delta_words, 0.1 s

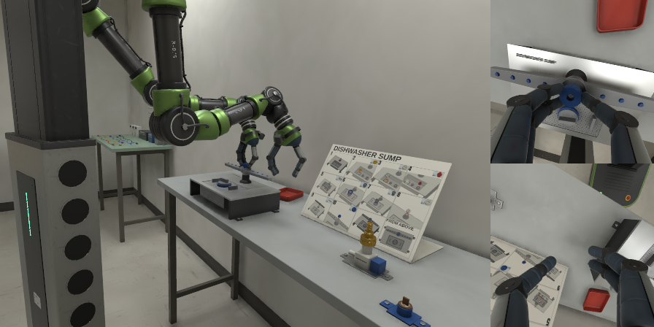R 139 219 997, 0 100 0, -91 0 41, 48, tips 0 -33 145, 12 32 147, -12 32 147. L 14 253 1278, -8 99 11, 63 14 -77, 21, tips 0 19 144, 12 -20 146, -12 -18 146. Base. Camera 413, 1 19 98, 100 -4 0

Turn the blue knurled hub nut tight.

R right 0 open 1t500500500i500500500m500500500 L up 1 near 1 tipnear 1 cw 37 close 15t500485494i500512496m500512496 B500500500
